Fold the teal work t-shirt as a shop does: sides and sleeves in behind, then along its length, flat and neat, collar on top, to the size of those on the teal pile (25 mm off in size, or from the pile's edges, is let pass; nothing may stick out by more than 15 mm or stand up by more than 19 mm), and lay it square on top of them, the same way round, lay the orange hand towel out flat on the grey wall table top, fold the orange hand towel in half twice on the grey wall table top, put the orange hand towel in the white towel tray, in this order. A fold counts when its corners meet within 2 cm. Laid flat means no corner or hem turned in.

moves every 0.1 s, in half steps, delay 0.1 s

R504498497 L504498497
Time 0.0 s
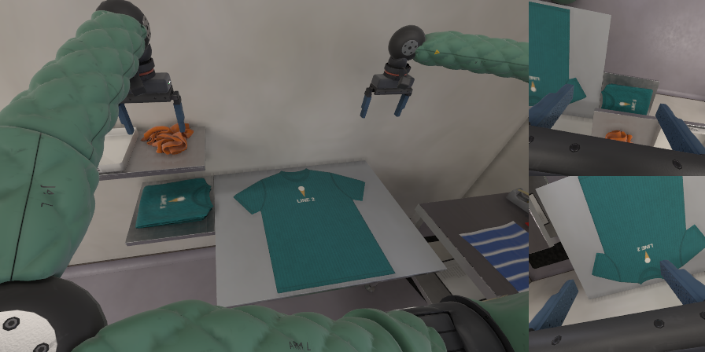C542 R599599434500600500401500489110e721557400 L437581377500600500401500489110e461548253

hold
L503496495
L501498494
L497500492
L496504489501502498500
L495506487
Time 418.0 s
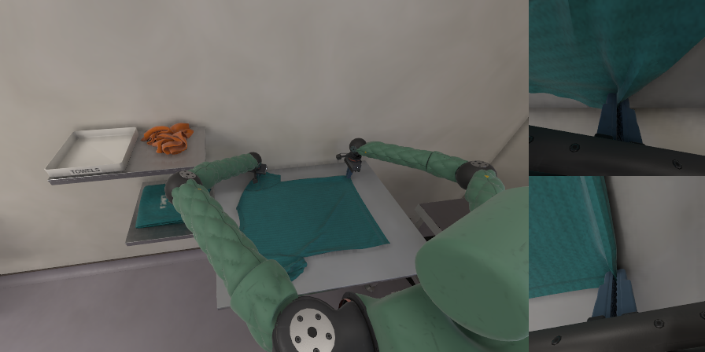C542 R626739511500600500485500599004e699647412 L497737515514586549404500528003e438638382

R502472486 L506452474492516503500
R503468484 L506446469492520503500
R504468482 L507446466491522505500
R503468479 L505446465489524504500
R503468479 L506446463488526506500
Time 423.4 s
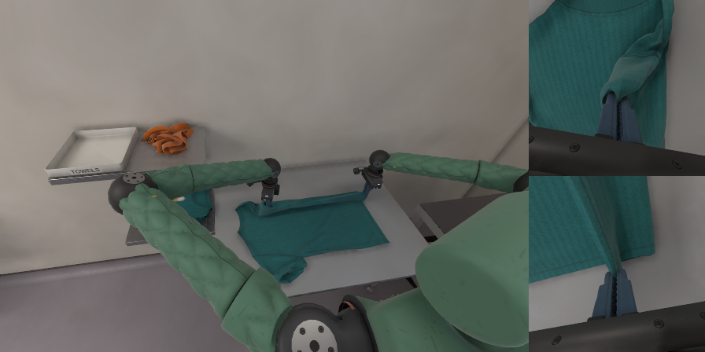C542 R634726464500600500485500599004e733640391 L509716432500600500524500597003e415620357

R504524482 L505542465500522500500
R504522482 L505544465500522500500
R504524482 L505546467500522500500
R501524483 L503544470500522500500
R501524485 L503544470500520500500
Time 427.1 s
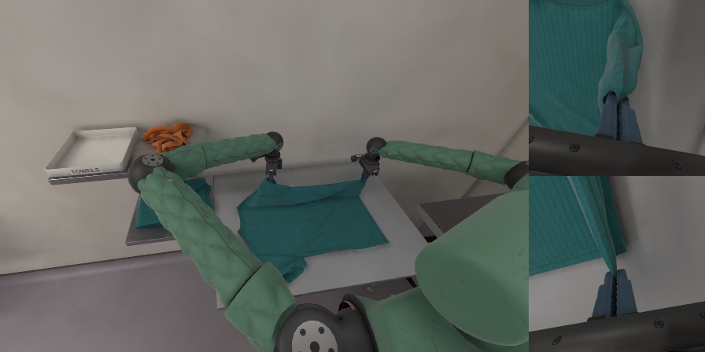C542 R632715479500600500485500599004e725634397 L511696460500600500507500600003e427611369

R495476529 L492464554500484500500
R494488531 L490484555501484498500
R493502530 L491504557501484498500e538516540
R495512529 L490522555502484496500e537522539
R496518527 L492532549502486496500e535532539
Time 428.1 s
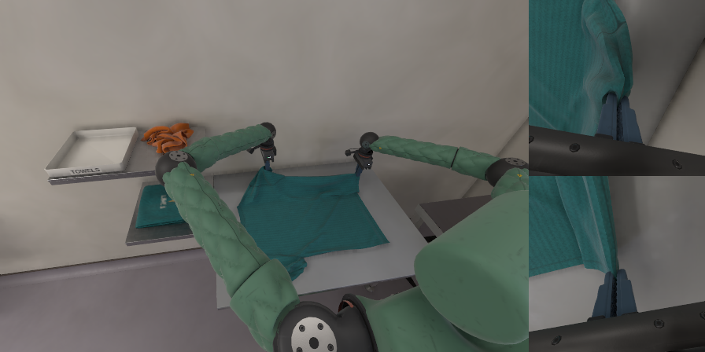C542 R629720495500600499485501599004e715638404 L507705488506600501478501598003e439619381

R497514516 L494528532504486497500
R497508512 L494520522501490498500
R497504507 L498512514501492498500
R499502502 L499506506
hold
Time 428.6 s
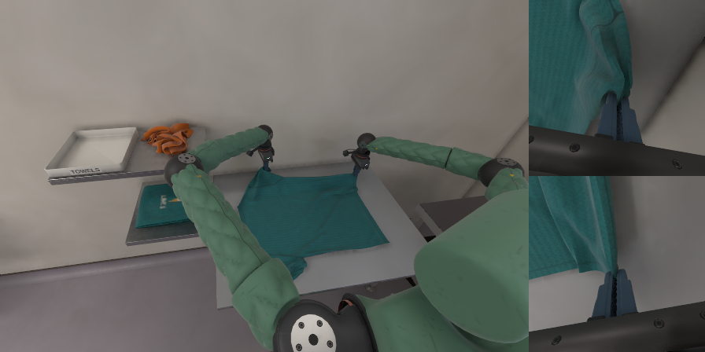C542 R629724499500600500485500599004e712639406 L506711494507600502470500595003e442623384

hold
R501496498
hold
hold
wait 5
R500492496 L502490492500502500500
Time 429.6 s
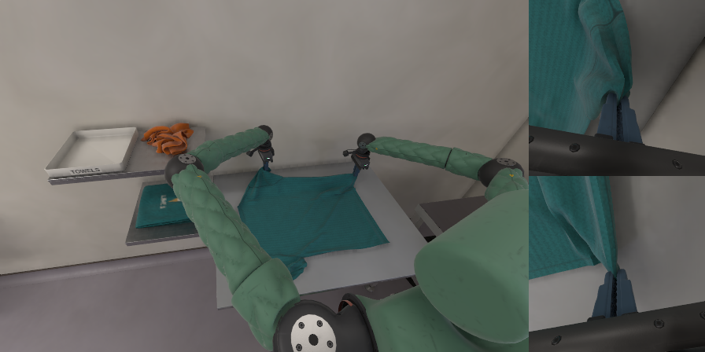C542 R629724499500600500485500599004e712640406 L506711494507600502470500595003e442623384

R500488491 L502484486499504502500
R502484486 L501478478500506504500
R504480482 L502474472499508506500
R503478479 L502468463498510508500e507484503
R503476475 L503464455496512509500e504480500
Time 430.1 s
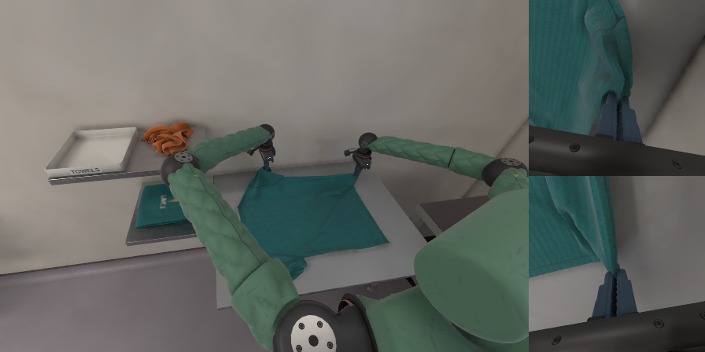C542 R629720495500600500485500599004e715638404 L507706489503600501476499597003e440619382

R504478473 L503466451497512507500e498482495
R504478473 L506468450498512504500
R502482472 L506470450499510502500
R503482470 L506468450500510500500
R505486471 L506472450498512499500
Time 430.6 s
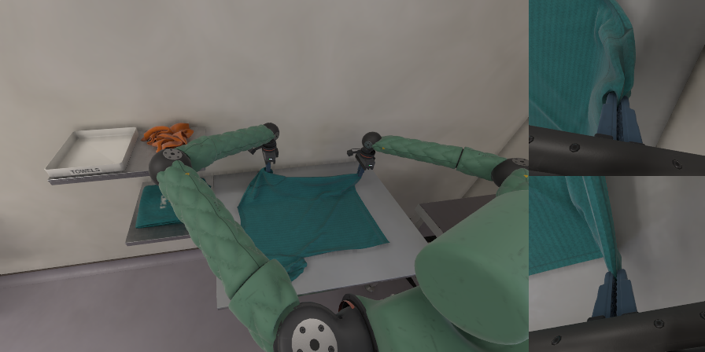C542 R630716489500600500485500599004e720636401 L509698476500600500486499599003e434613376

R506488469 L507480448498512499500e490492489
R504496469 L508494446500512500500
R504502469 L508506446500514500500
R503508470 L506524450498514499500
R504512473 L505532456498512499500
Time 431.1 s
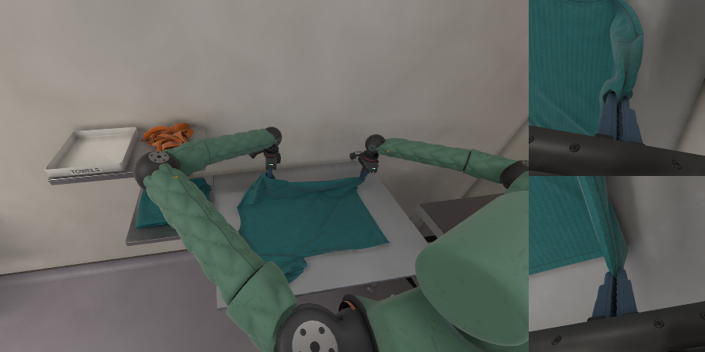C542 R632716481500600500486500599004e725636397 L511698463500600500498500600003e428612370

R503516475 L505538461500512500500
R503516475 L504538460500512500500e496520500
R504516473 L504538458500512500500e497518501
R504516473 L507536457500512500500
R503516475 L507534457500512500500
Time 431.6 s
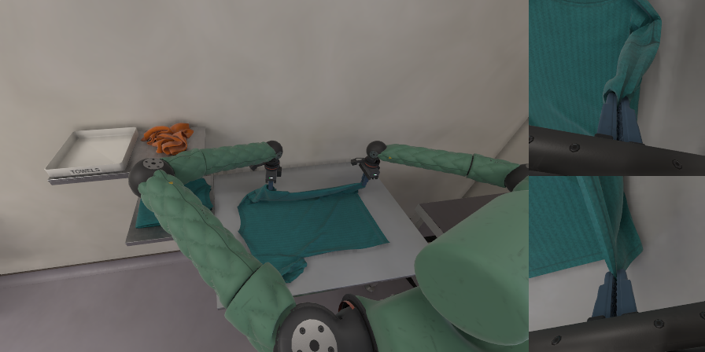C542 R633721475500600500486500599004e728638395 L512709453500600500509500600003e425616367

R502516477 L504536458500512500500
R502518477e496506503 L504538458500512500500
R502520477e496508503 L504538460500512500500e502518505
R503518475 L504538458500512500500
R505518476 L506534459500510500500
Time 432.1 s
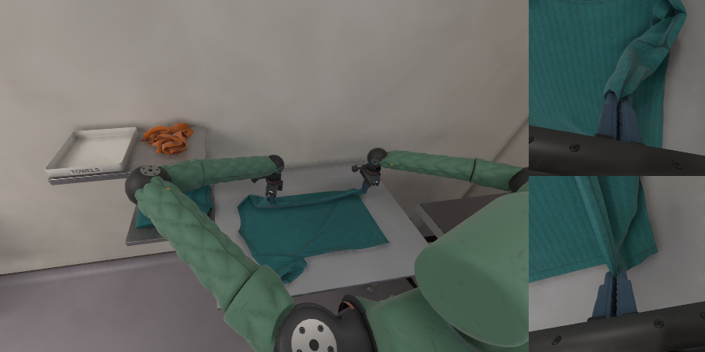C542 R633726469500600500485500599004e730639393 L513719442500600500519500598003e422619365

R505520476 L507536457500510500500
R503520475 L505534456500510500500
R503520475 L504534458500510500500
R503520475 L505536456500510500500
R503520475 L507536457500510500500
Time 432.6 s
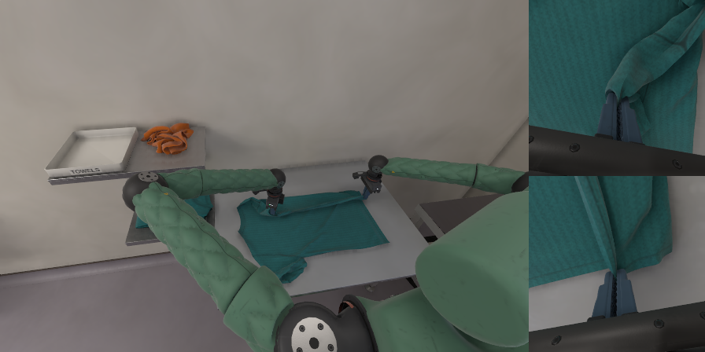C542 R634733463500600500485500599004e733642391 L515729431500600500528500596003e420625363

R502520477 L506532459500510500500e504514506
R503518479 L505530462498510499500
R502516481 L504526469500510500500
R502512486 L503520475500508500500
R501506489 L501510483
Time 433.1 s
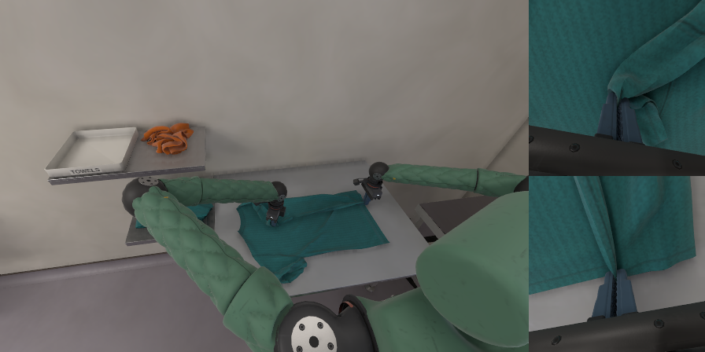C542 R635738458500600500485500599004e734644389 L516737423500600500536500593003e419628362

R501502494 L501504489500502500500
hold
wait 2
L500496496
L499494493
L499490488500498500500
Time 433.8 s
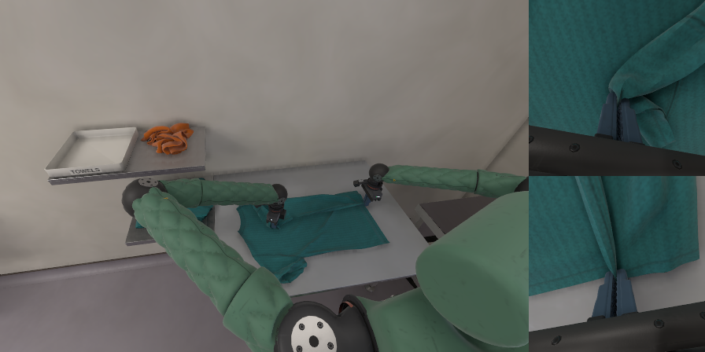C542 R635738458500600500485500599004e734644389 L516738422500600500537500593003e418628362

L498488486500496500500
L496490480500496500500
L496492476500496500500
L496494471500496500500
L495498473500496500500
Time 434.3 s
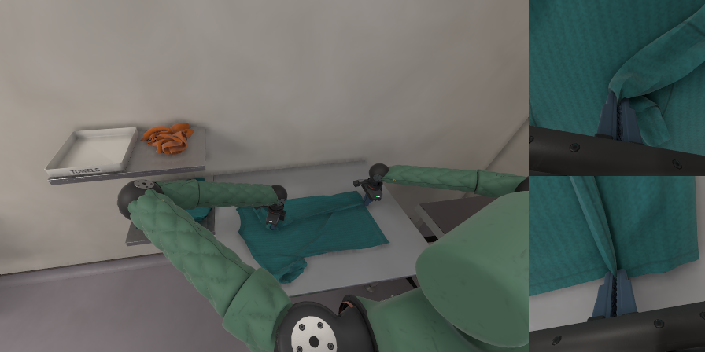C542 R635738458500600500485500599004e734644389 L516736417500600500534500594003e416628359

L496500476500496500500
L496500480498496499500
L496500485
L496500489
L499500493
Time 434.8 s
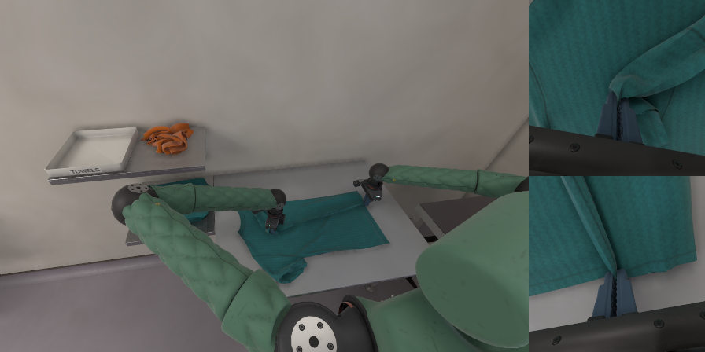C542 R635738458500600500485500599004e734644389 L515736413500600500531500595003e414629356

hold
hold
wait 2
R498492499 L500490504502498501500
R500488500 L499484511502496501500e513490515
R498482504 L499476522499496502500
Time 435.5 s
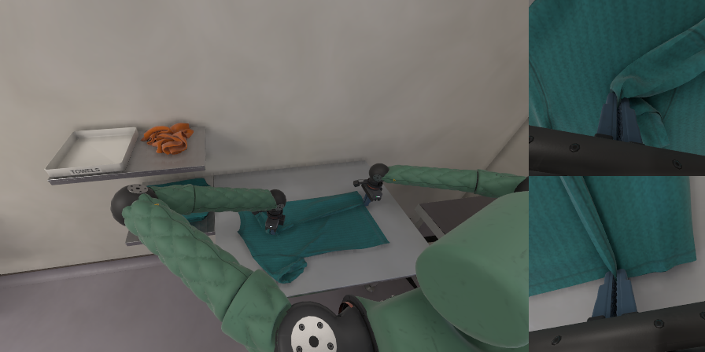C542 R635738458500600500485500599004e734644389 L515736413500600500530500595003e414627357

R499478506 L498470528499494502500
R499472511 L497462539500492500500
R498468514 L497456543500490500500
R495466515 L496454547500490500500
R496468518 L495454548502492501500
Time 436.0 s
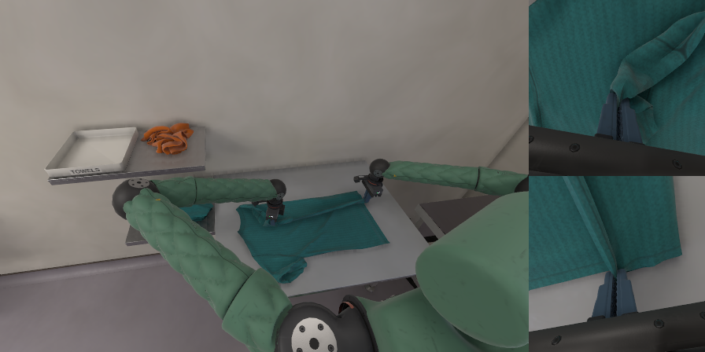C542 R635732461500600500485500599004e734642390 L514727423500600499523501597003e416623359

R498470519e481488517 L492456549502490501500e516484518
R497470521 L495454548500490500500e520482523
R496468522 L492454549500490500500e517482519
R497472525 L493456548500490500500
R496472527 L492456549500488500500
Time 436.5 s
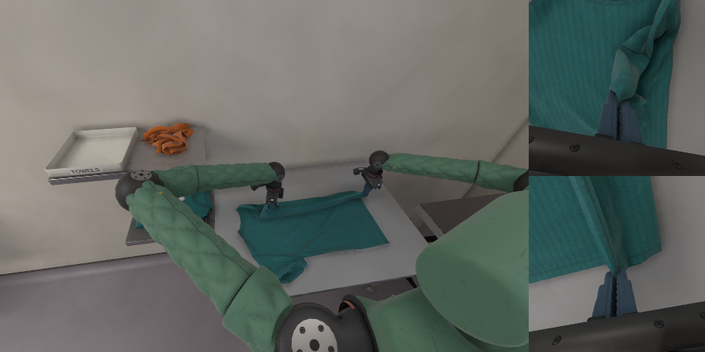C542 R634725467500600500485500599004e731638392 L513716436500600500515500599003e419618361

R495470529 L491458551502488501500
R493472528 L490464553502490501500
R495474529 L490468555500490500500e529490532
R495476529 L491468556500488500500
R495476529 L492470558502488501500
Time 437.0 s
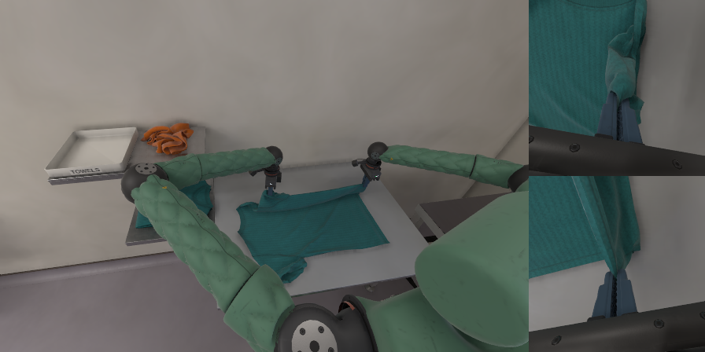C542 R633718475500600500485500599004e727636395 L510707450500600499505501600003e423614366

R494480526 L491474556502490501500
R496480527 L490476559502490501500
R495482529 L490480559500488500500e536504537
R495486533 L491488562500486500500e540508541
R493496534 L491500562502488501500e540514541
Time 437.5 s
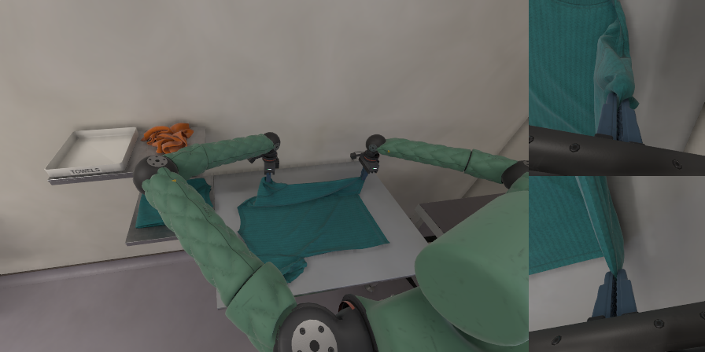C542 R631714483500600500485500599004e723635399 L508701467500600499494501600003e430614372

R495502535 L491512557502490501500e540522541
R494506531 L491520547502492501500e536528537
R496508522 L494522532500494500500e533526533
R498508514 L494520522501496498500
R498506508 L498516513503496499500
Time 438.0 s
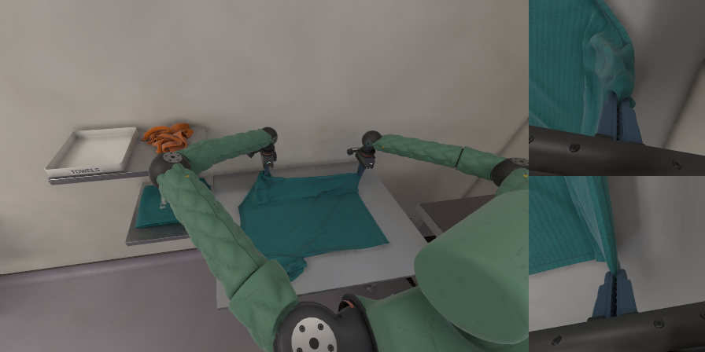C542 R630716492500600500485501599004e718636402 L506706480500600499487501599003e436617378

R496502503 L498508504502498501500
R498498499
hold
hold
hold
R500496496 L502494492
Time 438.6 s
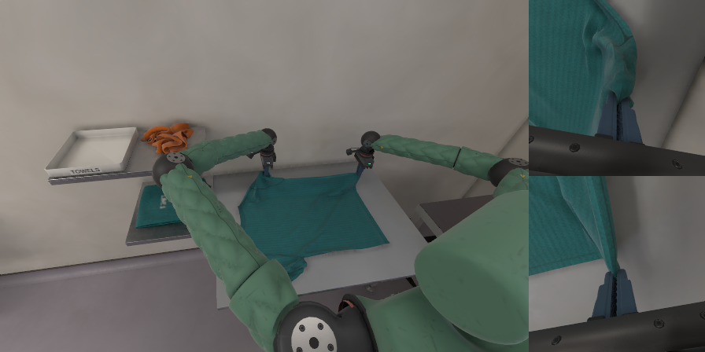C542 R630717493500600500485500599004e717637403 L506708481500600500486500599003e436618379

R501494489 L502490486500502500500
R501490483 L502486477500504500500
R501490478 L504484469500506500500
R504490473 L506486459500510500500
R506494468 L507490452498512499500e491500491
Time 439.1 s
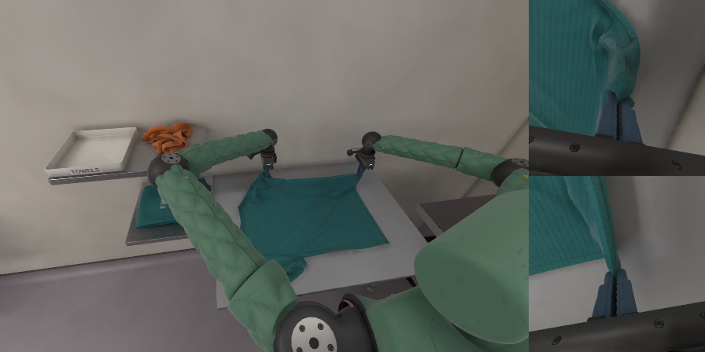C542 R630716489500600500485500599004e720636401 L507705475500600500491500600003e433617376

R505498465 L506496450498512499500e491500491
R504502464 L506504450500512500500e492508494
R505508467 L505518456500512500500e495516497
R506514469e501508498 L505530462500512500500e497520501
R504520473 L505536465500510500500e500524504
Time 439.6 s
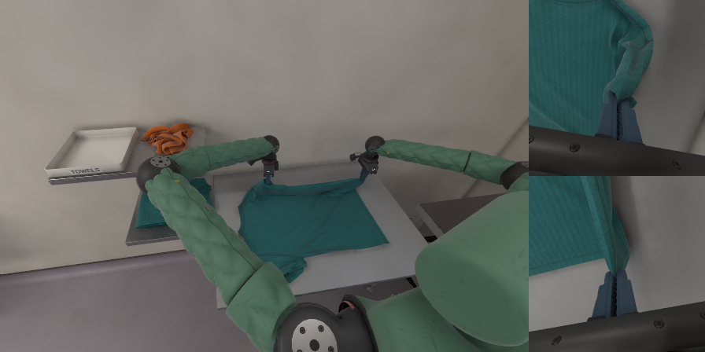C542 R632718480500600500485500599004e725636397 L509709463500600500502500600003e428617371

R503520475 L503534466500510500500e500524504
R504520473 L504534464498510499500e500524504
R505516471 L505532462500510500500
R505516471 L505532461500510500500
R503520470 L505532461500510500500
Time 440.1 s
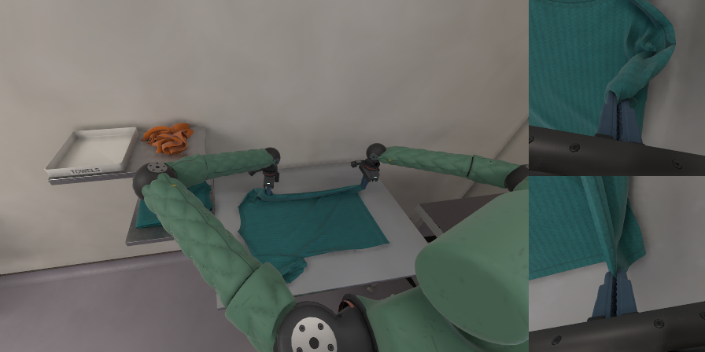C542 R633724474500600500485500599004e728638395 L510719454500600500511500599003e425621369

R502520472 L505530462500510500500
R504520473 L505532462500510500500
R504520473 L503532461500508500500e501516503
R505520471 L505530461500508500500
R505520471 L506526459500510500500
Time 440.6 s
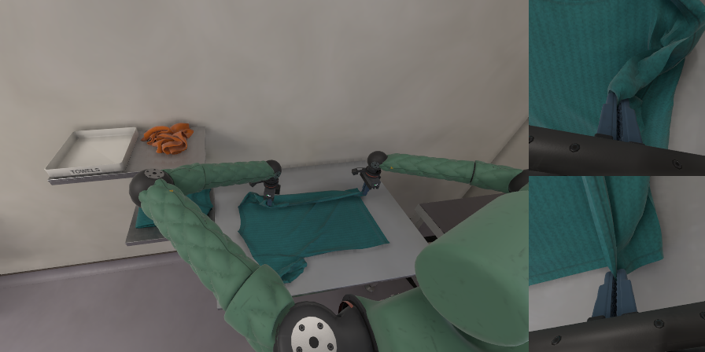C542 R634730467500600500485500599004e731641392 L511727445500600500519500598003e423624367

R503520470 L507528457500512500500
R503522470 L504528458500510500500
R505522471 L505526461500508500500
R503520475 L504522464500508500500
R503516479 L504518469500508500500e506510507
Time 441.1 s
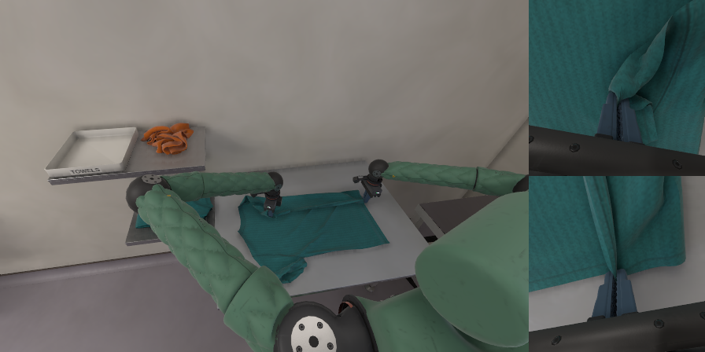C542 R635736460500600500485500599004e734644390 L513735435500600500527500596003e420628364

R501510485 L503512475498506499500
R501506489 L502508481500504500500
R502504492 L501504489500502500500
R500500496
hold
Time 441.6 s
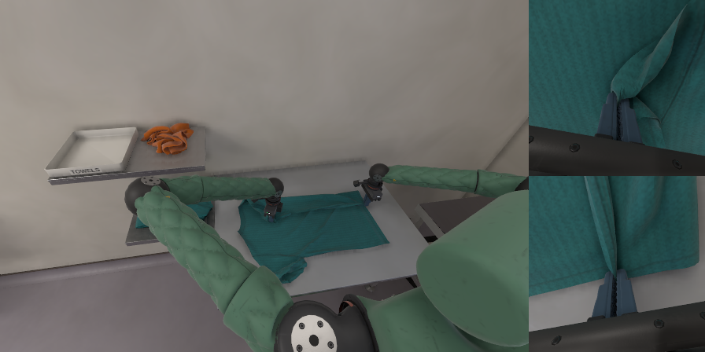C542 R635738458500600500485500599004e735644389 L513737431500600500530500595003e420628364

hold
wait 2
R501498498500500500510 L499498497500500500510
R501498498500500500517 L500498496500498500520
R502498496 L499500493500496500500
R501498494 L498502490500494500500
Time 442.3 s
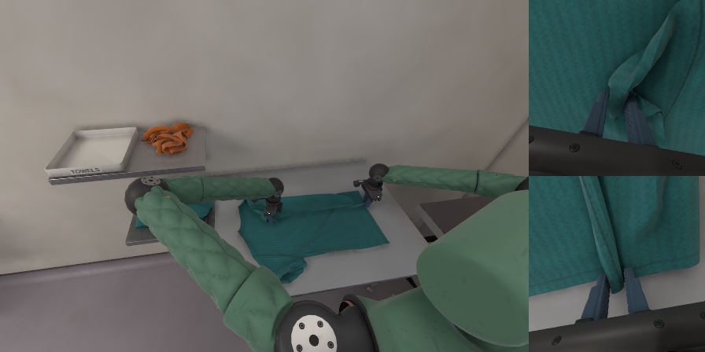C542 R635739458500600500485500599021e735644389 L513738430500600500529500596023e420628364

R502500486500500500503 L495504478
R504500478 L493502463
R507498472 L493502455
R505496471 L491500454500500500503
R506498474 L492498452e491502487
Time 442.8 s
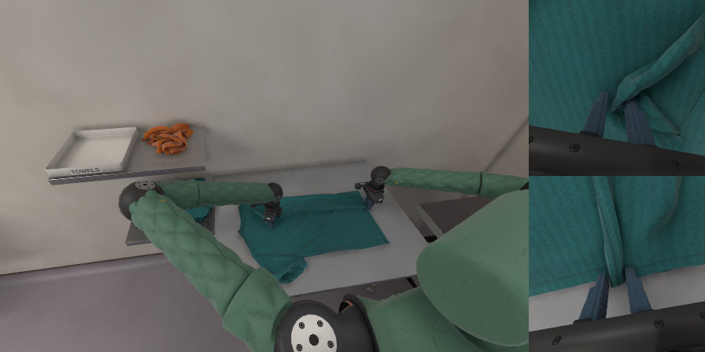C542 R636739453500600500485500599024e737645386 L512739422500600500527500596026e416629359

R505498476e500500500 L491498454e488500483
R506498478 L493498455e491502487
R505494480500500500503 L494496457
R505488476 L496490463
R504480473500500500503 L498484468500500500503
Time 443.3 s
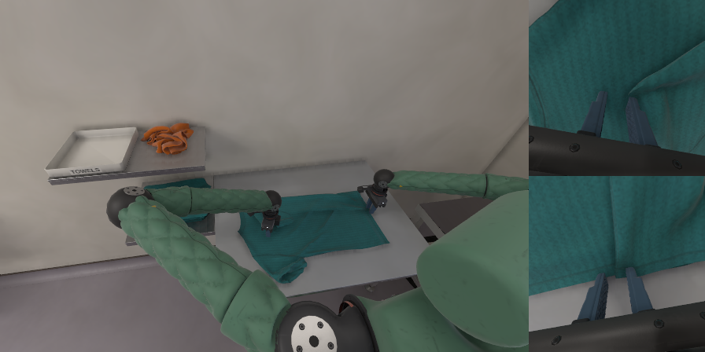C542 R638738447500600500485500599027e740643384 L510738411500600500527500596026e411629353

R503468479 L500470482
R501460483500500500503 L501462489
R501456483 L501458498500496500500
R500458480 L504458502500492500500
R503462475 L505458509500488500500e510480511
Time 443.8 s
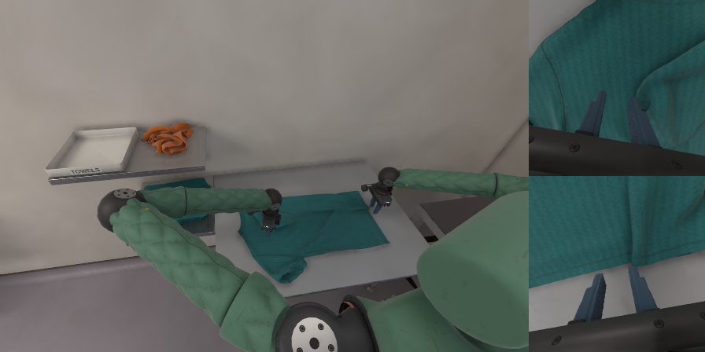C542 R638729442500600500485500599032e744640380 L510729409500600500524500597029e409626349

R505464471 L508460517500486500500
R504466469 L511462523500486500500
R504468469500500500504 L512464526500488500500
R503472470 L512466526500488500500
R503472470 L510468527500490500500
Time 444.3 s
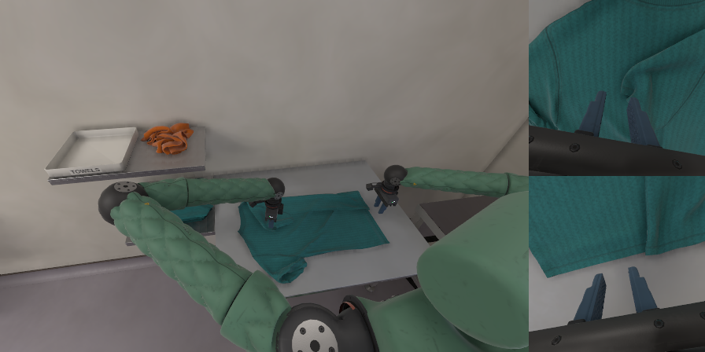C542 R639721435500600500485500599036e748638376 L513720415500600500513500599029e412621352

R502474472 L509470522500492500500
R500478476 L508474517500492500500
R500484480 L505480513
R502488487 L502486510500496500500
L502492505
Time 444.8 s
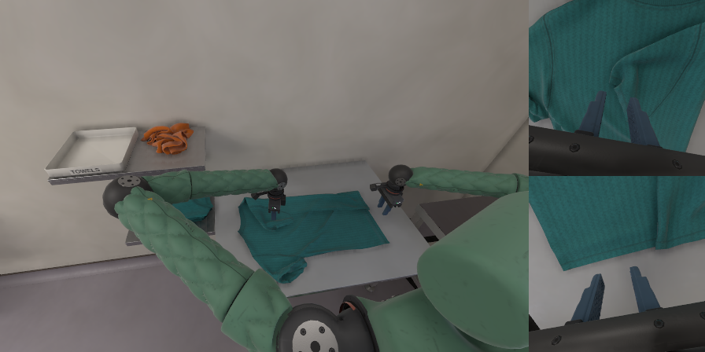C542 R640717430500600500485500599036e750636373 L515715420500600500507500600029e414619355

R500496496
hold
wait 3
R498498499
hold
hold
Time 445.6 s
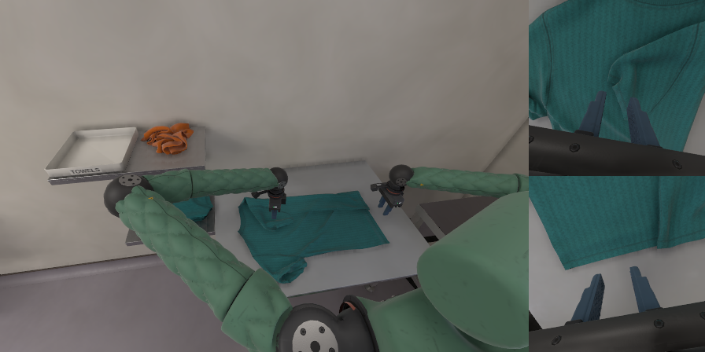C542 R640717429500600500485500599036e750636373 L515714420500600500506500600029e414619355

hold
B496500500
B484500500
B468500500
B455500500
B449499500
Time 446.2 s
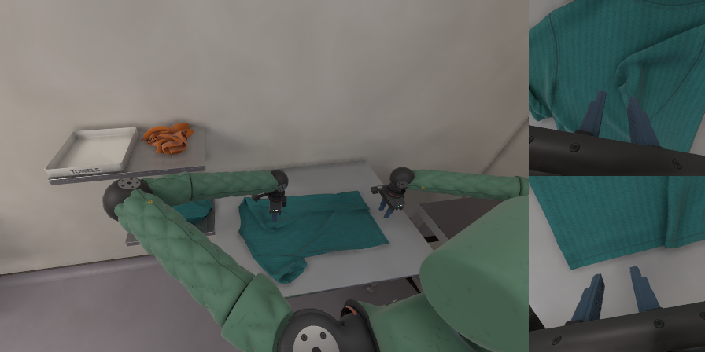C542 R641717422500600499485501599036e752636360 L516715412500600499506501600029e415618343

R499494493 B451499500
B462500500
B476500500
hold
hold
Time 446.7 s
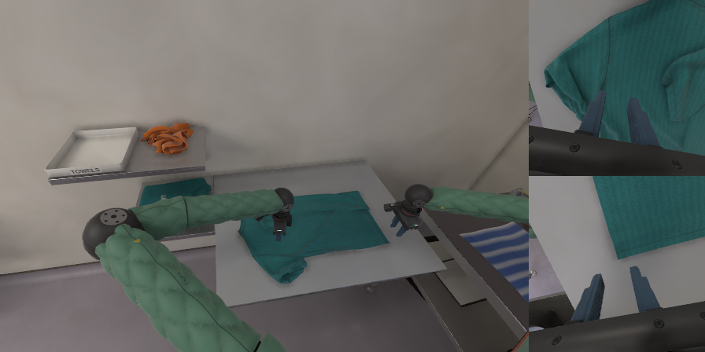C542 R643716401500600500485500599036e752637346 L518714392500600500506500600029e418619328

hold
hold
hold
hold
hold
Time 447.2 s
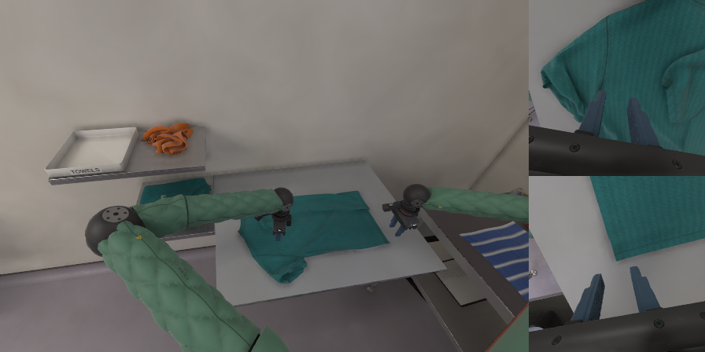C542 R643716401500600500485500599036e753636345 L518714392500600500506500600029e417618327

hold
L500502491500498500500
R498502499 L502504477
R497504496 L505506462500496500500
R497506496 L506510454500494500500
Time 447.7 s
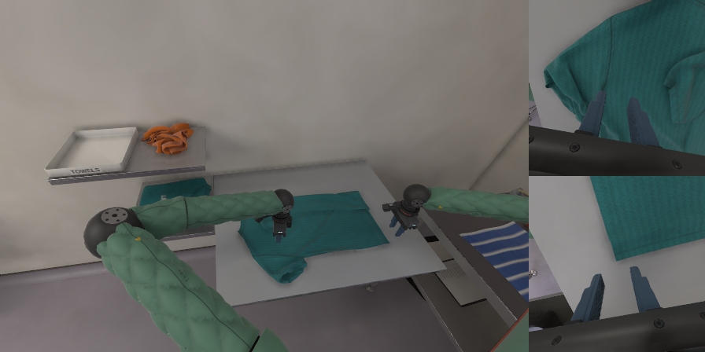C542 R643717402500600500485500599036e753637345 L518715390500600500505500600029e416619326

R496510500 L508514442500492500500
R495514502 L508518435500492500500e491512491
R494518504 L508522431500490500500e493512492
R494516504 L510522432500490500500e495514496
R495516502 L511520430500490500500e491520491
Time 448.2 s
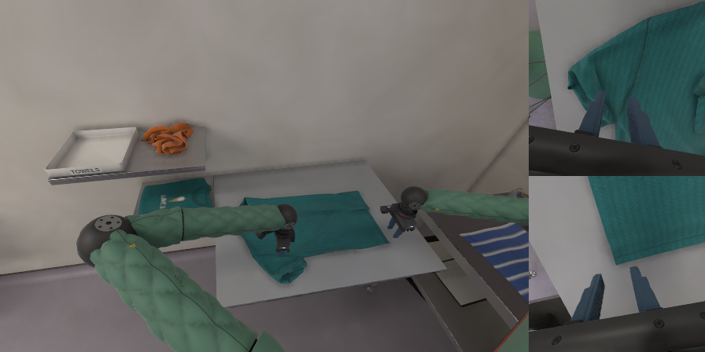C542 R642721403500600500485500599036e751638347 L521720374500600500497500600029e413622322

R496514503 L510518432500492500500e495518496
R497514501 L508518437500492500500e495516496
R496506503 L506512450500494500500
R498510499 L505512461498494499500
R497502501 L504504473
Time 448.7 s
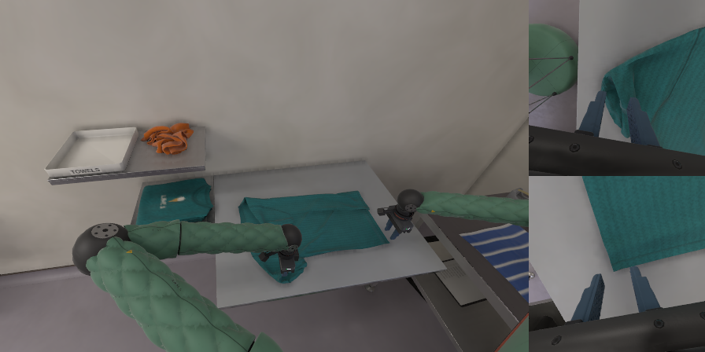C542 R641725403500600500485500599036e750640348 L523725359500600500490500600029e411626320

L501502485
hold
hold
L501498498
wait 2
L499498497
L497500496
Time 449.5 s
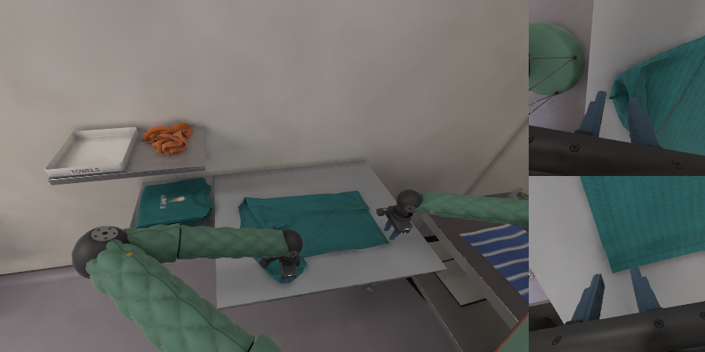C542 R641726404500600500485500599036e750640348 L523726357500600499489501599029e411627319

hold
L499498497
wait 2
R501504498 L504502500
R504510497 L509510500500500500496
R508518497 L514518498
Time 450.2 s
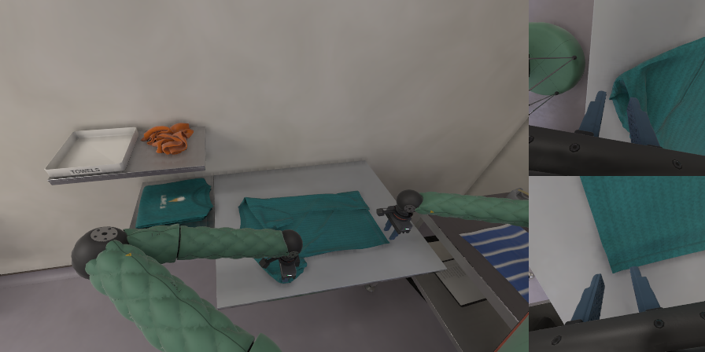C542 R641727404500600500485500599036e750640348 L524727357500600499489501599029e412627321

R510526498 L514524498502500501493
R505536498 L512534499
R504542497 L507542499e513518524
R501538498 L502540496
R499532497 L499532497
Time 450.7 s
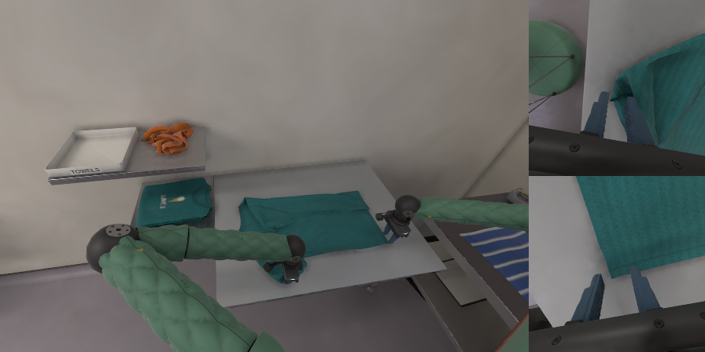C542 R643736404500600500485500599036e750645348 L526736357500600500489500599022e415632326

R499522497 L499524497
R499516497 L499516497
L499508497
R499500497
hold
